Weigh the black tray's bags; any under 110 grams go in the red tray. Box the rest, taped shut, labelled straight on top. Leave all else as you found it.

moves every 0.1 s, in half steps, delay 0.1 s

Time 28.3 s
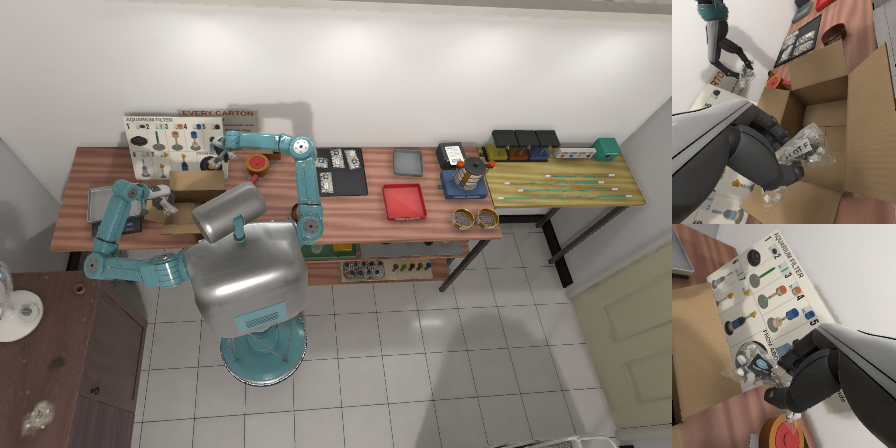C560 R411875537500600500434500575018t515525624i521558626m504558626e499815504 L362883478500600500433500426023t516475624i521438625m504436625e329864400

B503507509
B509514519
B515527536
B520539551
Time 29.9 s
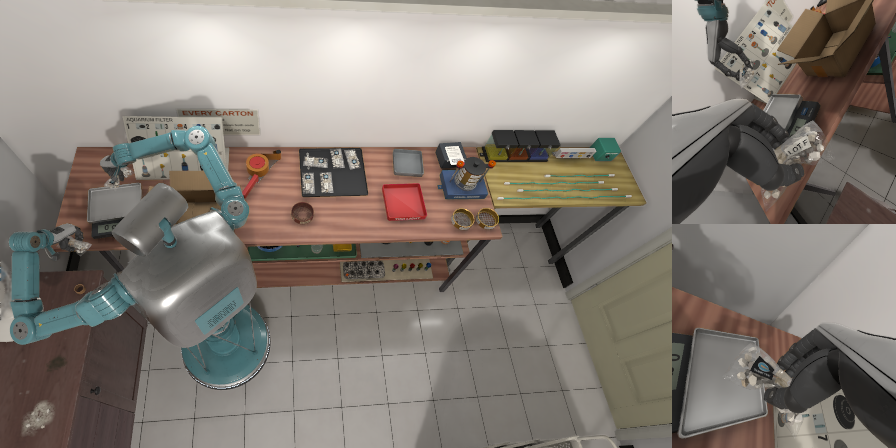C560 R313875506500600500410500544018t515525624i521558626m504558626e406815508 L291882432500600500467500406023t516475624i521438625m504436625e289864346

hold
hold
hold
hold
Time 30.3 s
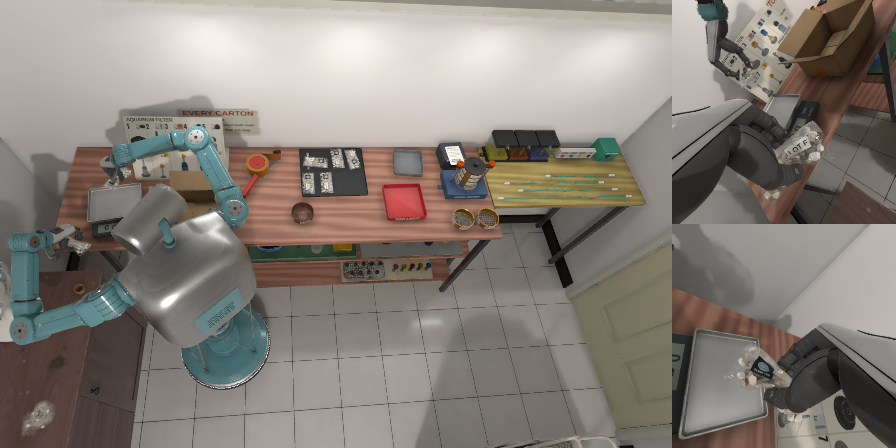C560 R312875505500600500410500544018t515525624i521558626m504558626e406815508 L290882431500600500467500406023t516475624i521438625m504436625e289864346

R490514497500502500500 L498514499
R481532495500506500500 L498532499
R467554490500510500500 L497552498
R458568485500514500500 L495560496
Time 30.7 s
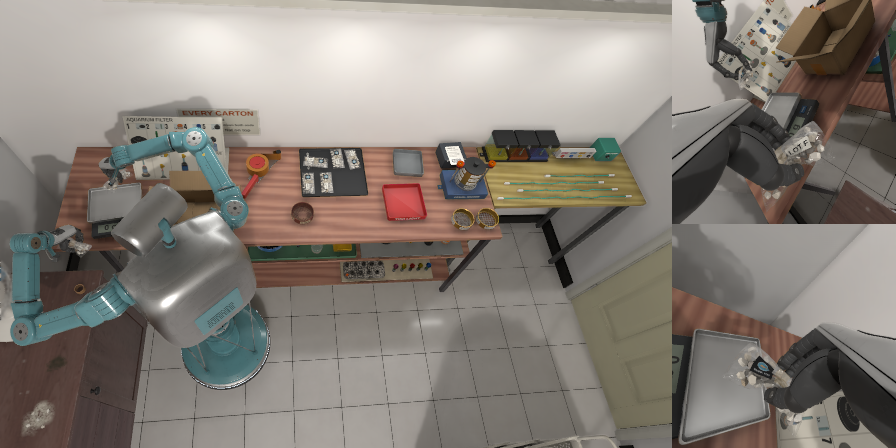C560 R311877505500600500411500545018t515525624i521558626m504558626e403817507 L290884431500600500467500406023t516475624i521438625m504436625e289865345

R452578483500516500500 L495554496
R449580484500516500500e436552455 L497538498
R454580484500516500500e440550451 L498520499
R461576488502514501500
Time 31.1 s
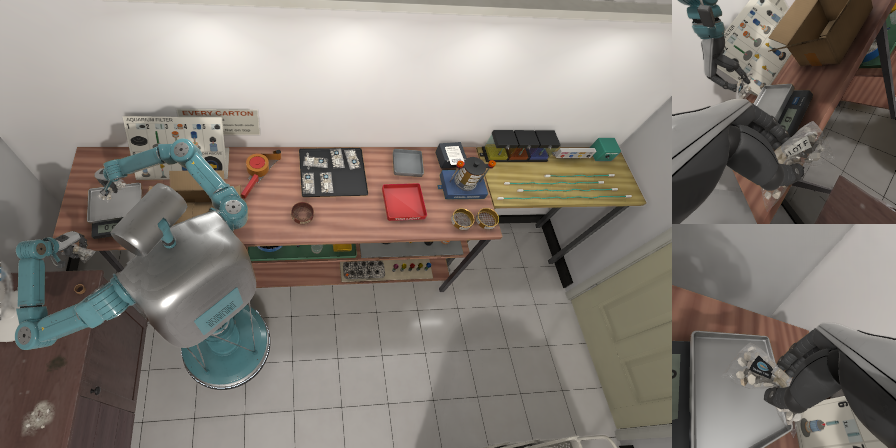C560 R301895502500600499417501555018t515525624i521558626m504558626e391827500 L289896431500600500467500405023t516475624i521438625m504436625e292869342

R476572494502508501500
R488566496
R496558499
R500552500e497544490
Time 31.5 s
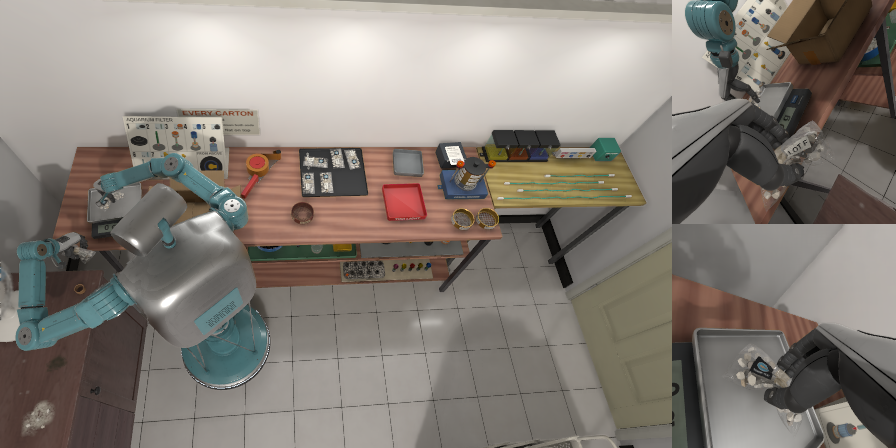C560 R295910500500600500421500561018t515525624i521558626m504558626e384838492 L289897430500600500467500406023t516475624i521438625m504436625e292869342

R500542500e502544494
R500532500e502538494
R500516500t500503500i500502500m500504500e502522497
Rt500493500i501516500m500516500
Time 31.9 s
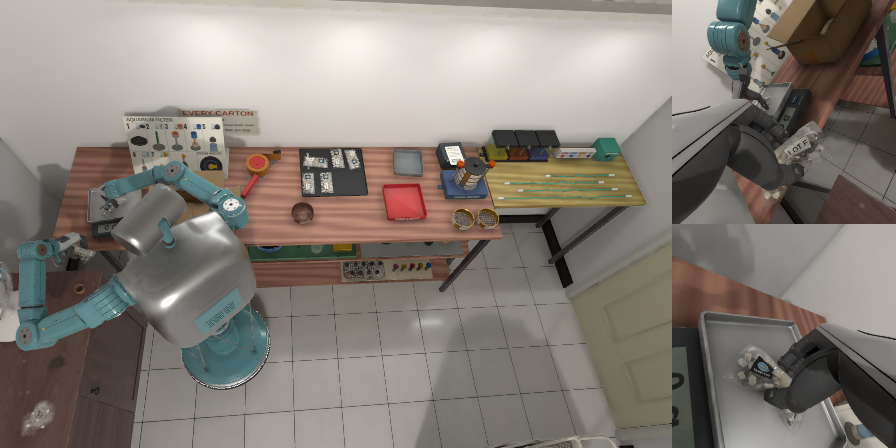C560 R295919500500600500420500561018t515525624i521558626m504558626e383847490 L289897431500600500467500406023t516475624i521438625m504436625e292869342

Rt500486500i500524500m500521500
Rt500487499i500522499m500519499
Rt500490499m500514499
Rt500496499i500505499m500507499
